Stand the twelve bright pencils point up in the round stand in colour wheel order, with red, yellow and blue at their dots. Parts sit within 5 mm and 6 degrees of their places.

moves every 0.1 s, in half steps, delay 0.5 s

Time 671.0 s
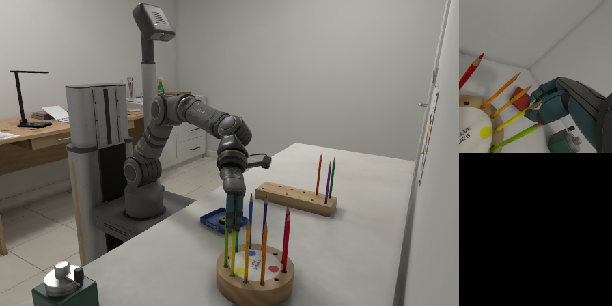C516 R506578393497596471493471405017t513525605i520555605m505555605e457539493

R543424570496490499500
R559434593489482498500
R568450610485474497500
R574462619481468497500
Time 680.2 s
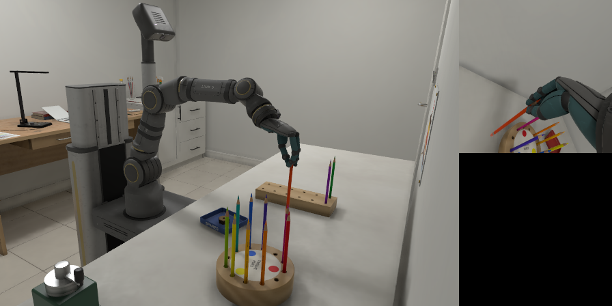C516 R537559431517596477550472418000t512534604i521545606m505543605e448532504

R482522377500516498500
R497528401
R506530428
R507528460
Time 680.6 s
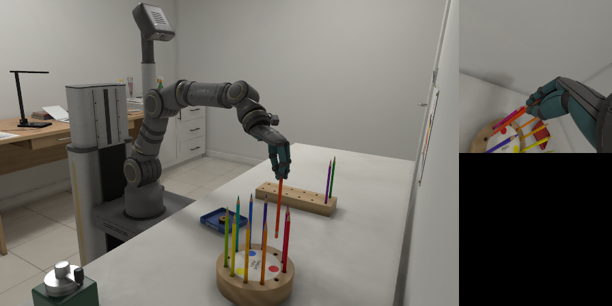C516 R529560410513596475536472411000t512534604i521545606m505543605e453536496

R505522481
R503516493
R502510498
R500506500
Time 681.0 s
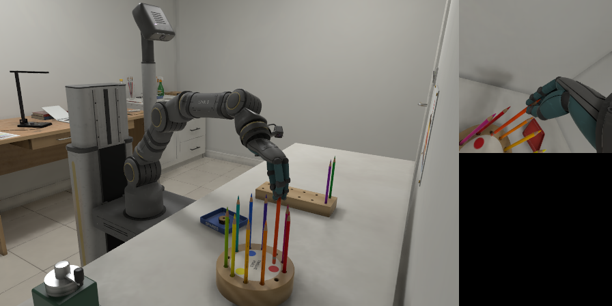C516 R527564393512596474530472409000t512534604i521545606m505543605e459545485

hold
hold
hold
R500502502
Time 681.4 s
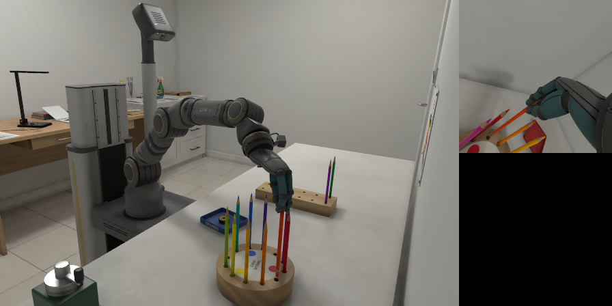C516 R528568391512596474530471409000t512534604i521545606m505543605e460546484

R499504506
R499506506
R499506504
R500508500
R500508500
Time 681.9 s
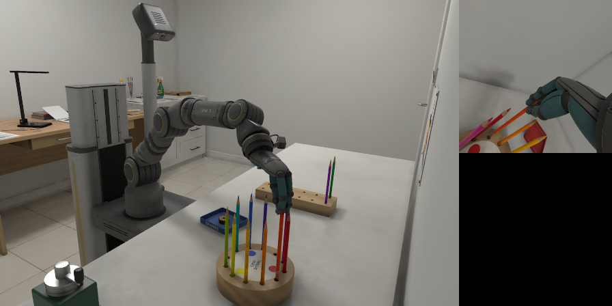C516 R528568391512596474530471409000t512534604i521545606m505543605e460546484

R500510500
R500510500
hold
R500504498
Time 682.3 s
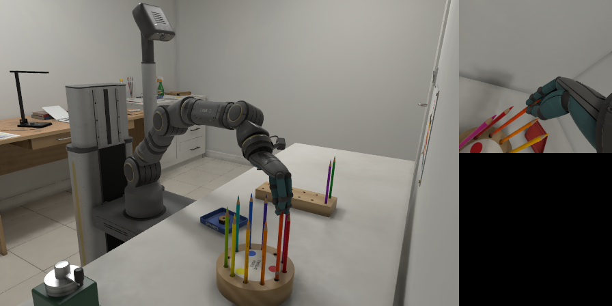C516 R528569392512596473530471409000t512534604i521545606m505543605e460545485

hold
hold
hold
R498516498
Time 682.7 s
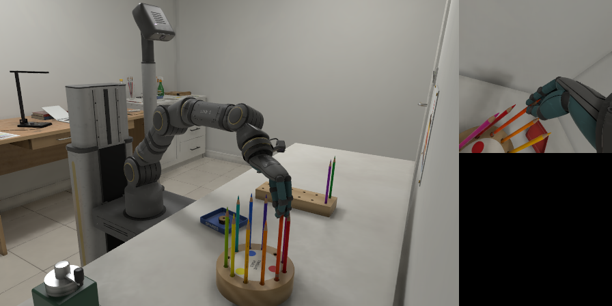C516 R528571392512596474530471409000t512534604i521545606m505543605e460545485

R498530498
R498540498
R500538498
R500528498
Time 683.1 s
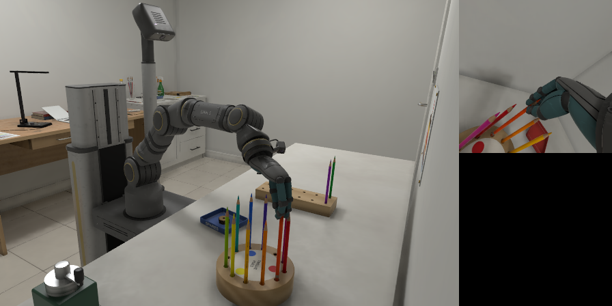C516 R528571392512596474530471409000t512534604i521545606m505543605e460545485

hold
hold
hold
hold
